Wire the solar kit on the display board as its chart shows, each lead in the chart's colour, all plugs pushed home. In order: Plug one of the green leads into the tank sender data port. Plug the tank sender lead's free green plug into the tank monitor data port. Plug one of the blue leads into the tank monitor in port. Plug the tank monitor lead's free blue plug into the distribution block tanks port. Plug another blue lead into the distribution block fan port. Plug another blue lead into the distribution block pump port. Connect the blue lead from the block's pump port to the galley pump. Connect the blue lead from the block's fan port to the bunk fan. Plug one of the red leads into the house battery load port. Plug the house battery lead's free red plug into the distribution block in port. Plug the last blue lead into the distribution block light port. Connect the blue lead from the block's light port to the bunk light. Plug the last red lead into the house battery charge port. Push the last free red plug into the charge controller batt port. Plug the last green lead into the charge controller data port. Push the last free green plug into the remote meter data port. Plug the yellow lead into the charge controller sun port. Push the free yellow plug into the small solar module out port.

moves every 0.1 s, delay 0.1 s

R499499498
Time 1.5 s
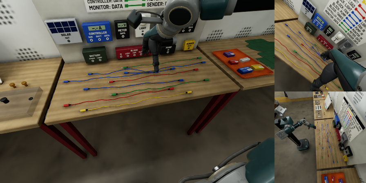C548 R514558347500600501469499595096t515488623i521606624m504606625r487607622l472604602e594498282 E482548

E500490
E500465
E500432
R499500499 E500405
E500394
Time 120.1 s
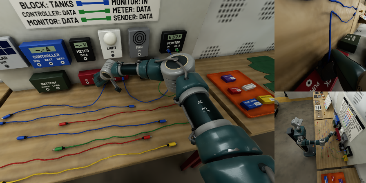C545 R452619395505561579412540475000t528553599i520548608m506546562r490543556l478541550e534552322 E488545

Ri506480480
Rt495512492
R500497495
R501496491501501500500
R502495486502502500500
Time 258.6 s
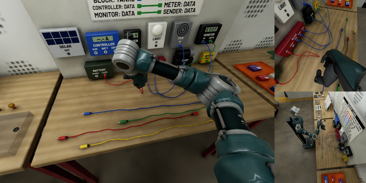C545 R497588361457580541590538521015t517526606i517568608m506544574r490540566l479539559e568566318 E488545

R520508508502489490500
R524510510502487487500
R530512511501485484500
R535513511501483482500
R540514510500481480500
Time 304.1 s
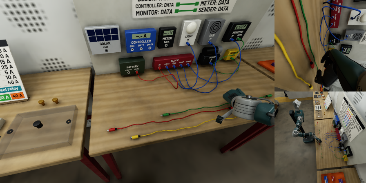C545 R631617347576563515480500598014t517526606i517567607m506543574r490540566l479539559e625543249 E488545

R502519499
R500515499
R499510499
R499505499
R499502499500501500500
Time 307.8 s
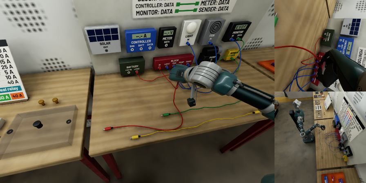C545 R555592369545562565413514547003t517534606i519558608m506545563r490543556l478542551e616564276 E488545

R452505516498484499500r500501499
R452506517498484499500
R452507518499484499500t502513493i502486491
R453508519499483499500t502514492i502484489
R454508520499483499500t503516491i504482488
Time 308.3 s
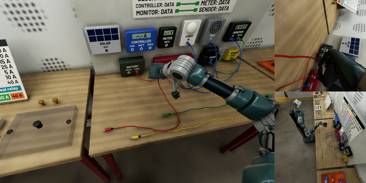C545 R529596379526563573403517519003t515534606i518558609m506545563r490544556l478542551e603573293 E488545

R455510521498484498500t503518489i504480486
R455511522498484498500
R456512524499484499500
R459513526499485499500
R463515529499491499500
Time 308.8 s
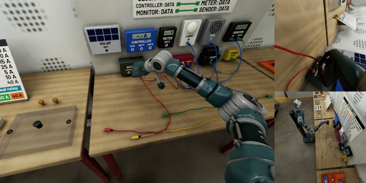C545 R504602392505566575403520489002t515534606i519558609m506545563r490544556l478542551e584577307 E488545

R468516529500496500500
R479513522
R490509513
R498504507
R499501502t502514492i502484488
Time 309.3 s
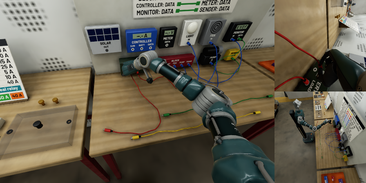C545 R491609405499566575404521480002t515535606i519558609m506545563r490544556l478542551e567579315 E488545

R499500500t501509495i501488492m500500499l500501499
Rt501507496i501490493
hold
Rl501499501
hold
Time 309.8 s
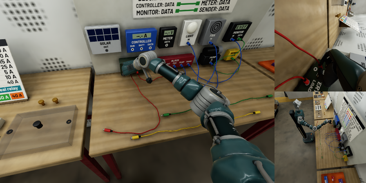C545 R490610406499566575404521480003t515534606i519558609m506545562r490544555l478543550e565579315 E488545

hold
R500510501500503499500
R501520504500504499500
R498519507499503500500
R497511508500502500500
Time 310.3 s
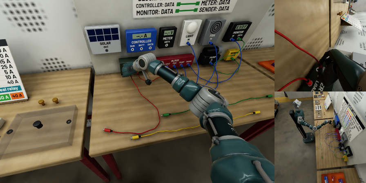C545 R491614407501566575404521483003t515534606i519558609m506545562r490544555l478542551e564581315 E488545

R497504506
R498502502
hold
hold
hold
hold
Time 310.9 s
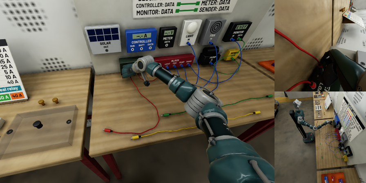C545 R490618410503566575403521485003t515534606i519558609m506545562r490544555l478542551e561581315 E488545

R499499500
R498499501
R497499502
R497500503
R497500504
R498498503
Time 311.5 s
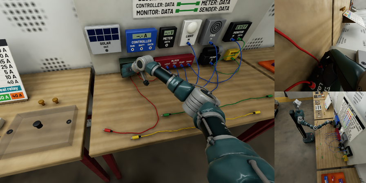C545 R489618412503566575404521485003t515534606i519558608m506545562r490544555l478542551e559581316 E488545

R499497502t500507497i501489493m500500501
R499498503t500509496i501487492
R499498505t501512494i503485490
R498499505t501514492
R497499504t502516491i497488492
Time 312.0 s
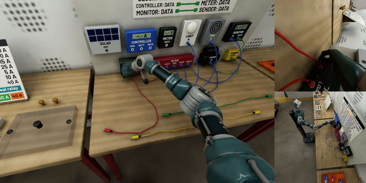C545 R489617414503567574404521484002t515534606i523557607m506545563r490544555l478542551e557580317 E488545

R498498506t503518489i501482488
R499498507i503481487
R499498506
hold
R499500506
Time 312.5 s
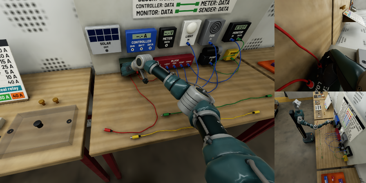C545 R488617416502566575404521484003t516534606i519558608m506545563r490544555l479542551e554580318 E488545

hold
R499500507t504519488i503482488
hold
hold
R500500507
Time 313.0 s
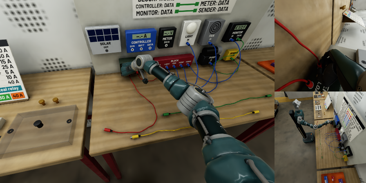C545 R488617416501565576404521484003t518534606i519558607m506545563r490544555l479541550e554581319 E488545

hold
hold
hold
R500500506
R500500504
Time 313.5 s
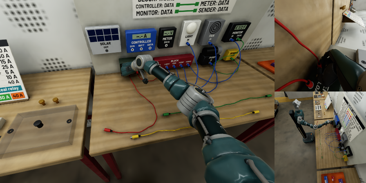C545 R488617416501565576404521483003t518534606i519558607m506545563r490544555l479541550e554581319 E488545

R501500502
R501500499
R501500497499501499500
R502499497503500500500e508501498
R502499497506499501500e511503497
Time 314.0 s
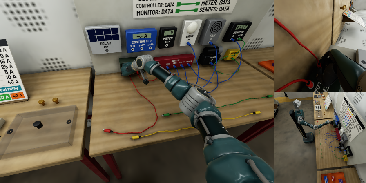C545 R488617415502564576404521484003t518534607i519558608m506545563r490544555l479541550e556581317 E488545

R502499499505499501500t502517489i503484489
R501499500t503519488i504482488
R501499502
R500498503
R501497503i504482488
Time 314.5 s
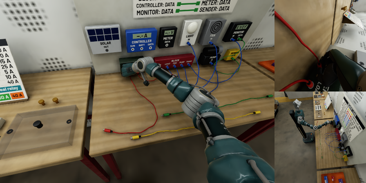C545 R488617415500560580404521484003t518534607i518558608m506545563r490544556l478542551e559582316 E488545

R501497504
R501499504
R501501504
R501501504
R501500505
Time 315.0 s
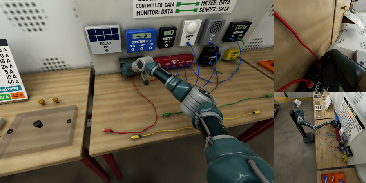C545 R488617416499560580404521484003t519534606i519558607m506545563r490544556l478542551e557581317 E488545

hold
hold
Rt500518490i503483490
R502500503t500509496i502491496
R502500501t500499500i500499500
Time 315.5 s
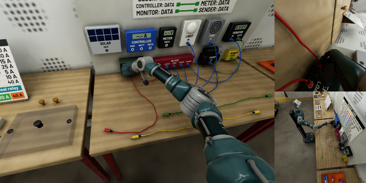C545 R488617417499560580404521484003t519534606i519558607m506545563r490544556l478542551e557581317 E488545

R502500499i499501500
R502500498t500498500i499502500
R502500497t500497500i499502500
R501498496t500496500i499503500
R500492488t499494501i499508500m500499505r500499502l500499502
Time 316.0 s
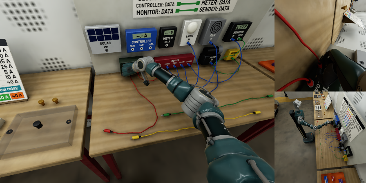C545 R489617415500560580403521484007t519531606i518561607m506545563r490544556l478542551e558582316 E488545

R501485479t499496500i499508500m500499506r500497504l500498506
R503478471t499498500i500504500m500500506r500499505l500499504
R504474466t499500500m500500506r500499503
R505473464i500499500m500499505r500498504l501499503
R505473464r500498504
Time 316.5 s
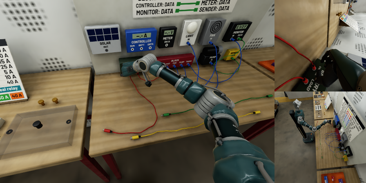C545 R490607403500560580403521484015t518526607i518568607m506544572r490541561l478540555e569580313 E488545

R506473465m500500502l501499503
R507473465m500500501r500500502
R508473463
R509474463r500501501e522487491
R508478468
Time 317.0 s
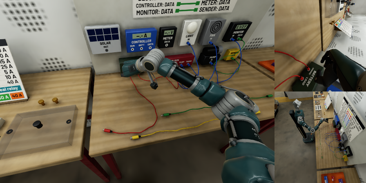C545 R495593384500560580403521484014t517526607i517567607m506544574r490540565l479539559e582577309 E488545

R505483475
R502491486
R500496495
hold
hold
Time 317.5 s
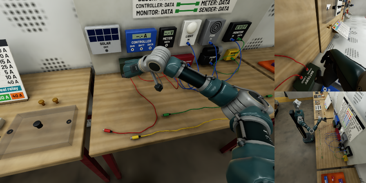C545 R497588375500560580403521484014t517526607i517567607m506543574r490540566l479539559e588573306 E488545

B500497500
B500488500
B499476500
B498465500
B497459500
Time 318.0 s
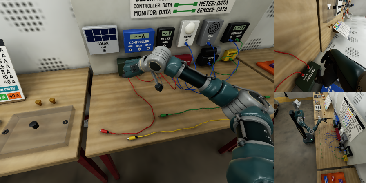C545 R498588376500560580404521484014t517526607i517567607m506543574r490540566l479539559e588573306 E488545

B497456501
B498458501
B499464500
B499474500
B499486500
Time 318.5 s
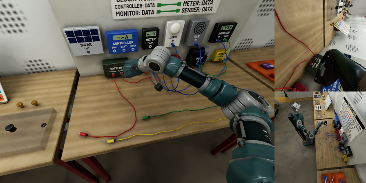C545 R497588376500560580403521484014t517526607i517567607m506543574r490540566l479539559e587573306 E488545

hold
hold
hold
hold
hold
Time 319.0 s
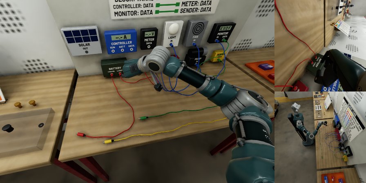C545 R497588375500560580404521484014t517526607i517567607m506543574r490540566l479539559e588573306 E488545

hold
hold
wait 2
R499500498
R498501497499501501500
R495503495497502501500
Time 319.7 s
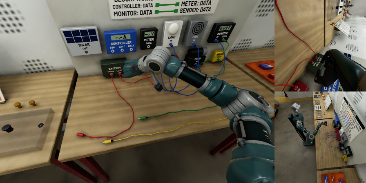C545 R497588375500560580403521484014t517526607i517567607m506543574r490540566l479539559e588573306 E488545

R493504493496503501500
R491506491494504502500e496499503
R489508489493505503500e494499504
R487509487492507504500e494500504
R485510484491508504500e492500505
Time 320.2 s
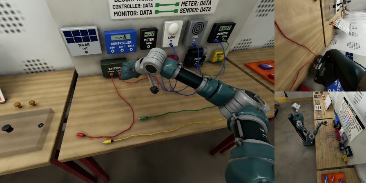C545 R494590373502566575402517488014t517526607i517567607m506543574r490540566l479539559e586574307 E488545

R484510482489509504500e490500506
R483511481488510504500e489501506
R482513480488512505500e489501506
R481513478488513505500e487500507
R480513476487514505500e487500507
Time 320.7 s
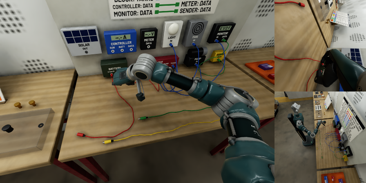C545 R485598363508581558400507505014t517526607i517567607m506543574r490540566l479539559e581574311 E488545

R480513474487515506500e486499507
R480513474487517506500e485500507
R480513473487518506500e483500507
R479512473488519506500e484500507
R480511472489520507500e482499507
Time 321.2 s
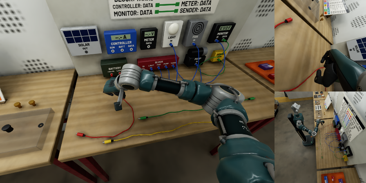C545 R475606349512593534405501532014t517526607i517567607m506543574r490540566l479539559e572574314 E488545

R480511472489520507500e482498507
R481510473490521507500e481499506
R481510474491521508500e481497506
R482509474492522508500e481497506
R483508475492522509500e481497505
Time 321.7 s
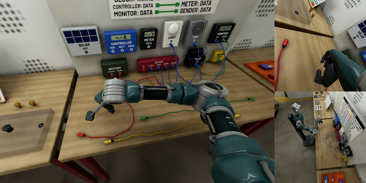C545 R465612334507599512424498565014t517526607i517567607m506543574r490540566l479539559e563573318 E488545

R484507476493521510500e481497504
R485506478494521510500e481496504
R486505480495521510500e481496504
R487505481496520510500e480497503
R489504482496519511500e482497502
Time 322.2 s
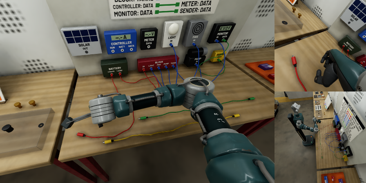C545 R457616323493600500452496588014t517526607i517567607m506543574r490540566l479539559e552571321 E488545

R490503483497519511500e482496502
R491502485497518511500e484495502
R491502486498516511500e485495502
R493501487498515511500e486496501
R494500488499514511500e487497501
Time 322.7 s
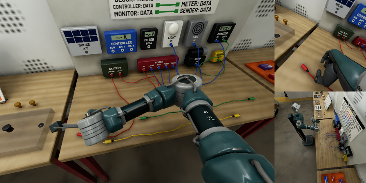C545 R451618314471596501488496599014t517526607i517567607m506543574r490540566l479539559e543569322 E488545

R495500490499512510500e488497500
R495500491499511509500e490497501
R496499492499510509500e491498500
R497499493499508508500e493498500
R498499494499506506500e494497500
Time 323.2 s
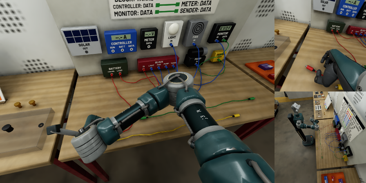C545 R448617309454588507511498599014t517526607i517567607m506543574r490540566l479539559e537567322 E488545

R498500496500505505500e495498500
R498500496500504504500e496499500
R498500497500503502500e497500500
R499499498500501501500e500500500
Re501500500
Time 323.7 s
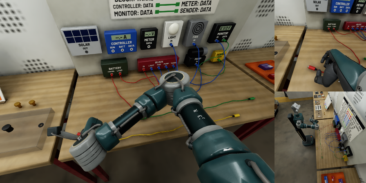C545 R447617308447584511520500598014t517526607i517567607m506543574r490540566l479539559e534567322 E488545

hold
hold
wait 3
R499501498
hold
hold
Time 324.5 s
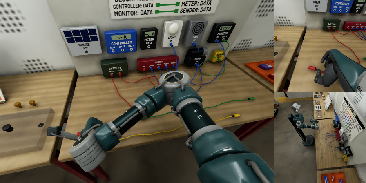C545 R447617308447584511520500598014t517526607i517567607m506543574r490540566l479539559e534567322 E488545

hold
R493502501500501500500e497509498
R486505502e493519495
R482511502500501500500
R482516502
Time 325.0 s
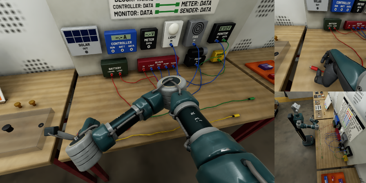C545 R443619308447584511521500598014t517526607i517567607m506543574r490540566l479539559e533571321 E488545

R487519501e493519494
R494519499e501524493
R499514499e503519494
R500508499
R500505499
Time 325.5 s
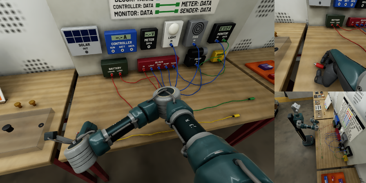C545 R438627309447584512521500598014t518526607i517567607m506543574r490540566l479539559e530580318 E488545

Rr500500501
Rt499500500l500501501
hold
R500504499t499503500i500498501
R500502499t499505500i500496501
R500500499t500505500
Ri500495500
